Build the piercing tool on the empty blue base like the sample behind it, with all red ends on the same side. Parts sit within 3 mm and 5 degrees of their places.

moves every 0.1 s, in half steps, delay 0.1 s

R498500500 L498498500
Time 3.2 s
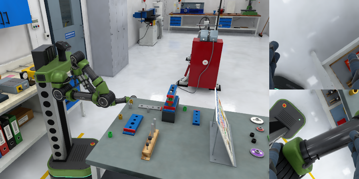C526 R402659601515599501574489434126t500425646i512574647m488574647e452672570 L520810712524597496555483418126t500575645i512426647m488426647e411757720

R498496500 L498496500
R498488500e502494504 L498488500e502488500
R496478500e502482504 L498478500e502476500
R496466500e502470504 L500464500e502462500
R496454500e502460504 L498454500e502454500
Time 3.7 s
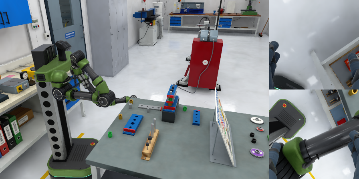C526 R402657601515599501574489434126t500425646i512574647m488574647e452670570 L520808712524597496555483418126t500575645i512426647m488426647e411756720

R498444500e500448504 L500442500e502448500
R498436500e500442504 L498436500e502446500
R498436502e500442504 L498436500e502446500
R498442502e502446504 L498440500e502446500
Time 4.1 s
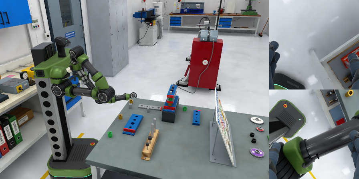C526 R402648601515599501574489434126t500425646i512574647m488574647e452661570 L520799712524597496555483418126t500575645i512426647m488426647e411747720

R498446500e502450504 L500444500e502446500
R498446500e500450502 L500446500e504446500
R498448500e500452502 L500448500e502446500
R496448500e502452502 L498446500e502446500
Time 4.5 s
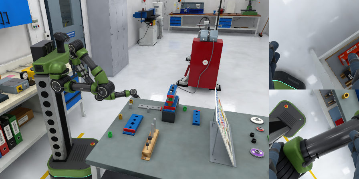C526 R402638601515599501574489434126t500425646i512574647m488574647e452651570 L520790712524597496555483418126t500575645i512426647m488426647e411738720

R496450500e502454504 L498448500e502446500
R496448500e502452504 L498446500e502446500
R498448500e502454504 L498448500e502446500
R498446500e502452504 L498446500e502446500
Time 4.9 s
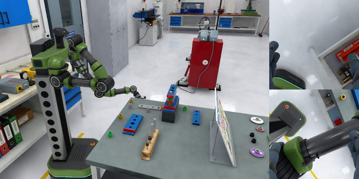C526 R402629601515599501574489434126t500425646i512574647m488574647e452642570 L520781712524597496555483418126t500575645i512426647m488426647e411729720

R498446500e502452504 L498446500e502446500
R496446502e502452504 L498446502e502446500
R496448502e502452504 L498446502e504446500
R496446500e502452504 L498446500e504446500
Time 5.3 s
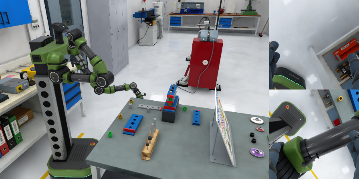C526 R402620601515599501574489434126t500425646i512574647m488574647e452633570 L520772712524597496555483418126t500575645i512426647m488426647e411720720

R498446500e500452502 L500446500e504446500
R498448500e500454502 L500448500e504446500
R498450500e502456504 L498448500e504446500
R498450500e502456504 L498448500e502446500
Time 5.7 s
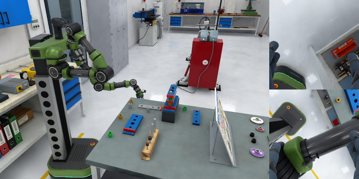C526 R402611601515599501574489434126t500425646i512574647m488574647e452624570 L520763712524597496555483418126t500575645i512426647m488426647e411711720

R496454500e502458504 L498452500e502446500
R496462500e502466504 L498460500e504448500
R496472500 L498472500e504462500
Le504478500
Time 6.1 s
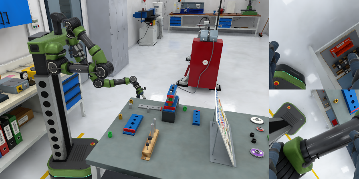C526 R402604601515599501574489434126t500425646i512574647m488574647e452616570 L520755712524597496555483418126t500575645i512426647m488426647e411703720

hold
hold
hold
R498496502 L498494500
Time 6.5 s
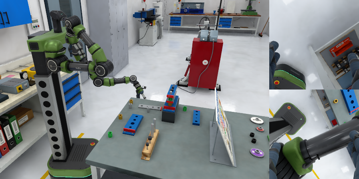C526 R402602601515599501574489434126t500425646i512574647m488574647e452615570 L520753712523597496555483418126t500575645i512426647m488426647e411700720

R498488502e502494506 L498488500e502490500
R498478502e502484504 L498478500e502478500
R496466500e502470502 L498466500e504464500
R496454500e500460502 L498454500e504454500
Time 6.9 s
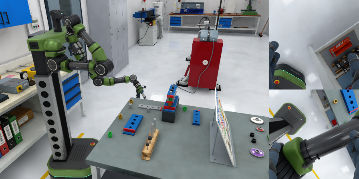C526 R402600601515599501574489434126t500425646i512574647m488574647e452613570 L520751712524597496555483418126t500575645i512426647m488426647e411699720

R496444500e500450504 L498442500e504448500
R496436500e502442504 L498436502e504446500
R496438500e502444504 L498436502e504446500
R498442500e502448504 L498440502e504446500
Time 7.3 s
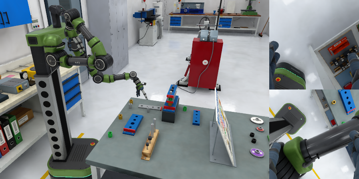C526 R402590601515599501574489434126t500425646i512574647m488574647e452604570 L520741712524597496555483418126t500575645i512426647m488426647e411691720

R498446500e502452504 L498444500e504446500
R498446500e502452504 L498446500e504446500
R496448500e502454504 L498448500e504446500
R496448502e502452504 L498446500e504446500
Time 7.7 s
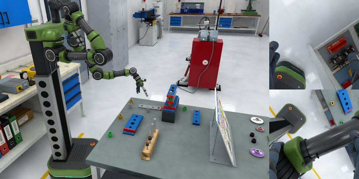C526 R402581601515599501574489434126t500425646i512574647m488574647e452595570 L520732712523597496555483418126t500575645i512426647m488426647e411682720

R496448502e502454504 L498448500e504446500
R496446502e502452504 L498446500e504446500
R498448500e502454504 L498448500e504446500
R498448500e502452504 L498446500e504446500
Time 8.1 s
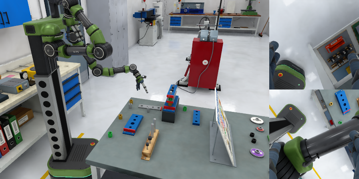C526 R402572601515599501574489434126t500425646i512574647m488574647e452586570 L520723712523597496555483418126t500575645i512426647m488426647e411673720

R498446500e502452504 L498446500e504446500
R496448500e502454504 L498448500e504446500
R496450500e502454504 L498448500e504446500
R496448500e502454502 L498446500e504446500
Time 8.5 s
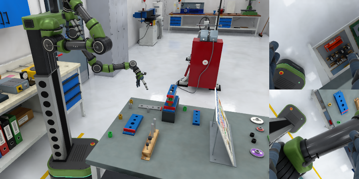C526 R402563601515599501574489434126t500425646i512574647m488574647e452577570 L520714712524597496555483418126t500575645i512426647m488426647e411664720

R496446500e502452504 L498444500e504446500
R496446500e502452504 L498446500e504446500
R496448500e502454504 L498448502e504446500
R496450502e502456504 L498450502e504446500
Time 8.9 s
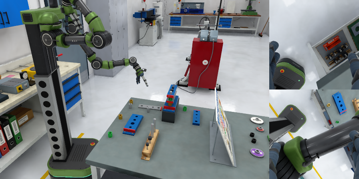C526 R402554601515599501574489434126t500425646i512574647m488574647e452568570 L520705712524597496555483418126t500575645i512426647m488426647e411655720

R498452502e502458504 L498452502e504446500
R498458502e502464504 L498458500e504446500
R498470500e502474504 L498468500e504456500
R496482500 L498480500e504472500
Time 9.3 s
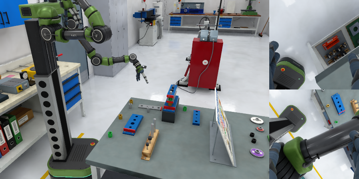C526 R402546601515599501574489434126t500425646i512574647m488574647e452560570 L521698712524597496555483418126t500575645i512426647m488426647e411646720

hold
hold
L498496500
hold
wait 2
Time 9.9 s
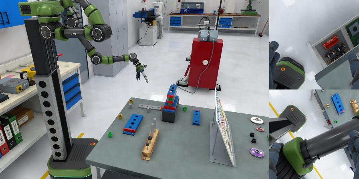C526 R402545601515599501574489434126t500425646i512574647m488574647e452558570 L521696712524597496555483418126t500575645i512426647m488426647e411643720

B501501499
B506506495
B515513488
B524522481
B532529475
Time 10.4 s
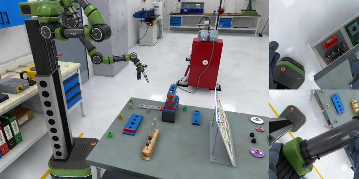C526 R402545601516599501573489432126t500425646i512574647m488574647e453558571 L523695710524597496554483417126t500575645i512426647m488426647e415643721

B538535470
B544538466
B547541464
B547541463
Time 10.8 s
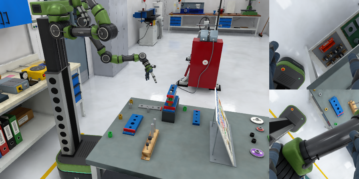C526 R416545612515599500567489426126t500425646i512574647m488574647e462558577 L545696709523597494546483413126t500575645i512426647m488426647e438643729

B546540463
B544538465
B539535469
B532529474
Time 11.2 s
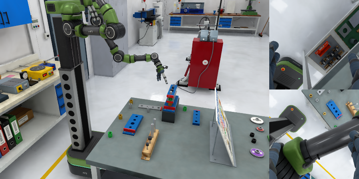C526 R431545621515599498558489419126t500425646i512574647m488574647e473557580 L571696703522597491536483408126t500575645i512426647m488426647e466643735

B525522480
B516515487
B507507494
hold
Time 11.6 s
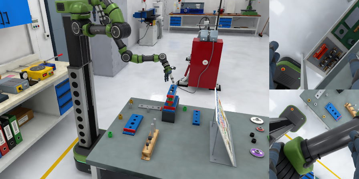C526 R442545626515599497553489416126t500425646i512574647m488574647e479557581 L586697699521597490530483406126t500575645i512426647m488426647e482643737

hold
hold
hold
hold
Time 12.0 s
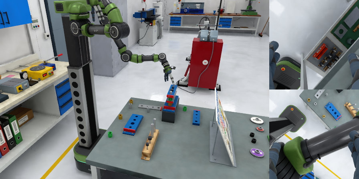C526 R439545625515599497552489416126t500425646i512574647m488574647e479557582 L584695698522597490530483406126t500575645i512426647m488426647e482643737

hold
hold
hold
hold
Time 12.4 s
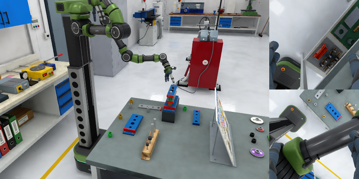C526 R441545626515599497553490416126t500425646i512574647m488574647e480558582 L586696698521597490530483406126t500575645i512426647m488426647e483643737

hold
hold
hold
hold
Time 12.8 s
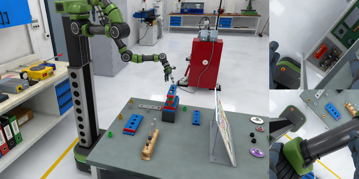C526 R440545625515599497552489416126t500425646i512574647m488574647e479557582 L585696698522597490530483406126t500575645i512426647m488426647e483643737

hold
R496500504502502502500
R496502504504506502500
R498502504506508503500
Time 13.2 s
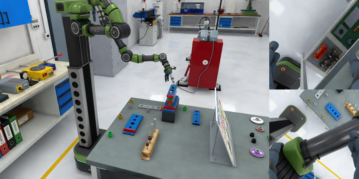C526 R441545625515599497552490415126t500425646i512574647m488574647e480558582 L585696698521597490530483406126t500575645i512426647m488426647e483643737

R502504506508510505500
R505504508513512509500
R507506509515514511500
R507506511517516511500
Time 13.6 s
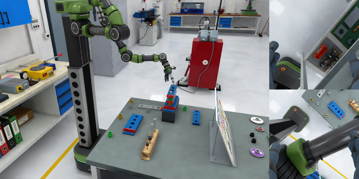C526 R441545626511599501548496412126t500425646i512574647m488574647e479561581 L585696698521597490530483406126t500575645i512426647m488426647e483643737

R507508511517518513500
R507508513521520514500
R509508515523520516500
R509508517526520518500
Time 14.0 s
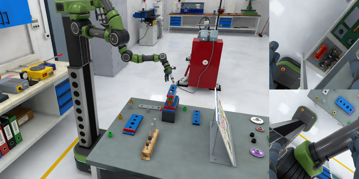C526 R443547628504599511538508408126t500425646i512574647m488574647e478568580 L585696698521597490530483406126t500575645i512426647m488426647e483643737

R512506519530518520500
R512506519532514519500
R512504521534510519500
R512502523538508519500
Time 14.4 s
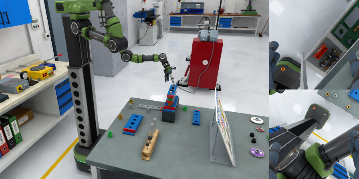C526 R445548632495596527526528408126t500425646i512574647m488574647e475579580 L585696698521597490530483406126t500575645i512426647m488426647e483643737

R512498525542504519500
R510496527546498516500
R510492527549494514500
R510488527553492514500
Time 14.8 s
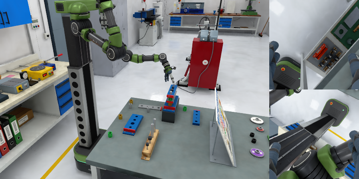C526 R447548636486586549519551416126t500425646i512574647m488574647e471593582 L585696698521597490530483406126t500575645i512426647m488426647e483643737

R510482525557490513500
R512478523561490511500
R516474519565490511500
R519470512567494510500
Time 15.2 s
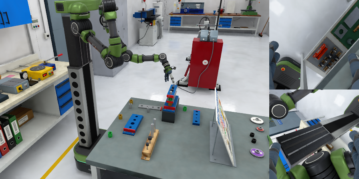C526 R449545641476564573518577439126t500425646i512574647m488574647e466609588 L585696698521597490530483406126t500575645i512426647m488426647e483643737

R525468506571498512500
R532466497573502514500
R541468489574506518500
R550472478574512520500
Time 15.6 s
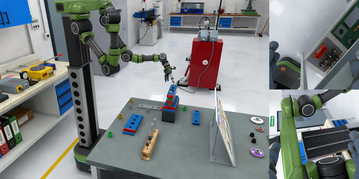C526 R453539642471527592513596476126t500425646i512574647m488574647e458625597 L585696698521597490530483406126t500575645i512426647m488426647e483643737

R560480469574516524500
R569490460575522528500
R578502451573526532500
R588518444571530538500
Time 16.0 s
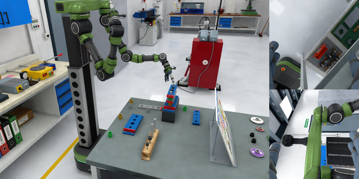C526 R464534637479481596500598519126t500425646i512574647m488574647e446639609 L585696698521597490530483406126t500575645i512426647m488426647e483643737

R601538439568534546500
R615566436563534557500
R638606442558532571500
R655646457549526586500
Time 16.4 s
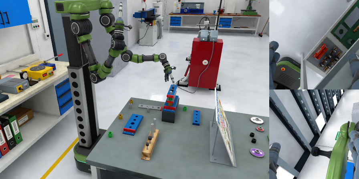C526 R482538627506442581484580558126t500425646i512574647m488574647e428650624 L585696698521597490530483406126t500575645i512426647m488426647e483643737

R653666481540516589500
R635664501531506582500
R611652513524500570500
R596640518521496560500
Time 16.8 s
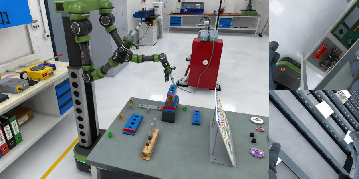C526 R508564621546436562459547578126t500425646i512574647m488574647e412654636 L585696698521597490530483406126t500575645i512426647m488426647e483643737

R584634521519498555500
R572630522518500549500
R562626521522504544500
R550616516527508538500
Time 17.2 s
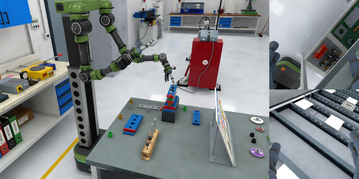C526 R525588624565448555447521582126t500425646i512574647m488574647e406654640 L585696698521597490530483406126t500575645i512426647m488426647e483643737

R531584505540518521500
R503534490550526498500
R475486470558530479500
R454454450564534469500
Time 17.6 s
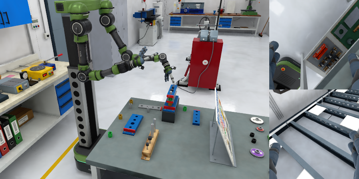C526 R532603625576447538452495588126t500425646i512574647m488574647e400654641 L585696698521597490530483406126t500575645i512426647m488426647e483643737

R438438433569536462500
R427438420573536460500
R416440411579534457500
R406444404584534453500
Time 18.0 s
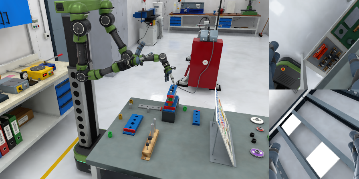C526 R523594614567425498467468589126t500425646i512574647m488574647e397654641 L585696698521597490530483406126t500575645i512426647m488426647e483643737

R395450400590532448500
R387462399597528442500
R385484399605524435500
R398518408613516434500
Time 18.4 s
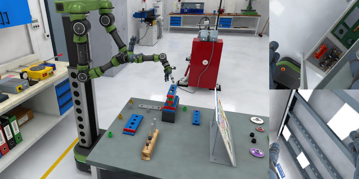C526 R505585595539424447467435569126t500425646i512574647m488574647e400654640 L585696698521597490530483406126t500575645i512426647m488426647e483643737

R430552428612508442500
R472582454603498457500
R508598477588488475500
R532606495577480485500
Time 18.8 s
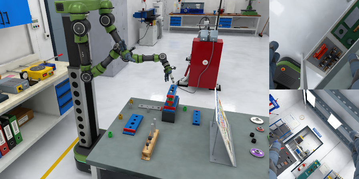C526 R492593581514464408445420523126t500425646i512574647m488574647e408654640 L585696698521597490530483406126t500575645i512426647m488426647e483643737

R541608509570476494500
R546606520564474499500
R545602528560474501500
R541596537556474501500
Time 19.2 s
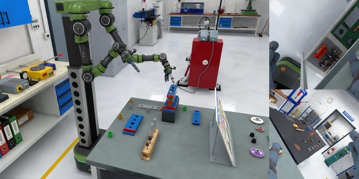C526 R498612581525505403440422481126t500425646i512574647m488574647e410654639 L585696698521597490530483406126t500575645i512426647m488426647e483643737

R538590543554474503500
R532582547552474504500
R526574552550474504500
R521566554548476502500
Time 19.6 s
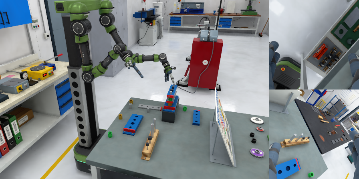C526 R506629588538535415447433448126t500425646i512574647m488574647e410654639 L585696698521597490530483406126t500575645i512426647m488426647e483643737

R517558559546478502500
R513548559544478502500
R509542557543478504500
R507534556541480505500
